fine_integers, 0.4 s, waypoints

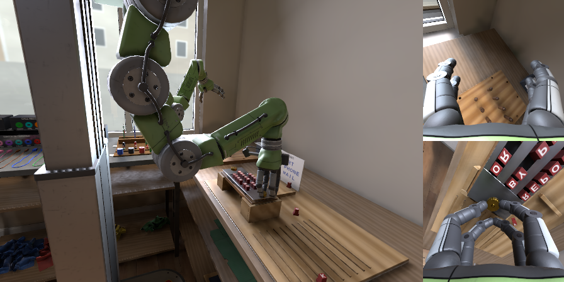R 418 -165 102, 5 -5 -100, 78 63 1, 18, tips 18 -17 145, 18 17 145, -18 3 146, -18 -6 145. L 498 572 352, 59 52 -62, 78 -57 26, 126, tips 18 74 147, 18 -74 147, -18 -74 147, -18 74 147. Base. Camera 26 -619 425, 36 89 -27, 93 -36 5
41838,-16533,10229,13231,27734,-416,1767,1796,-1700,14550,1842,1667,14550,-1842,343,14578,-1842,-593,14529,49839,57215,35194,-23142,-13544,-12793,12610,1842,7400,14658,1842,-7406,14655,-1842,-7406,14654,-1842,7407,14654,0,0,0

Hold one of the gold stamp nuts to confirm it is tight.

41871,-16527,10215,14181,27281,-478,299,1813,894,13149,1842,-2036,12349,-1842,-3357,11778,-1842,2904,12031,49879,57267,35139,-23166,-13530,-12739,12610,1842,7401,14657,1842,-7409,14653,-1842,-7409,14653,-1842,7408,14653,6,-35,0
